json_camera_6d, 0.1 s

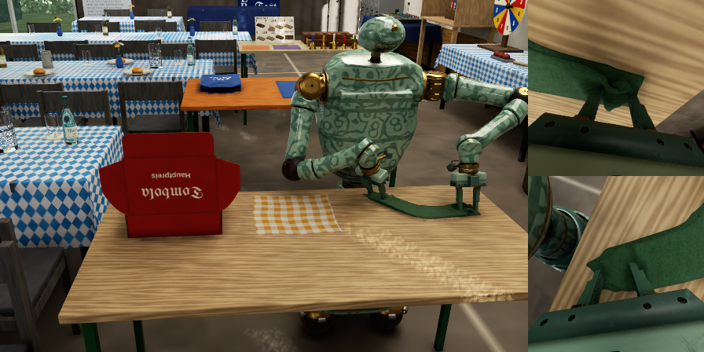R 418 64 1809, 32 72 62, 66 30 -69, 48. L 715 108 1714, 2 99 11, 99 -4 12, 47. Base. Camera 1582, 0 -92 -40
{"right": {"position": [0.418, 0.064, 1.809], "rotation": [0.680, -0.631, 0.375, 0.660, 0.302, -0.688], "gripper": 0.048}, "left": {"position": [0.715, 0.108, 1.714], "rotation": [-0.122, -0.103, 0.987, 0.992, -0.037, 0.118], "gripper": 0.047}, "base": [0.000, 0.000, 0.000]}

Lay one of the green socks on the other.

{"right": {"position": [0.410, 0.033, 1.790], "rotation": [0.692, -0.620, 0.371, 0.650, 0.311, -0.693], "gripper": 0.048}, "left": {"position": [0.705, 0.077, 1.698], "rotation": [-0.086, -0.123, 0.989, 0.996, -0.032, 0.083], "gripper": 0.048}, "base": [0.000, 0.000, 0.000]}
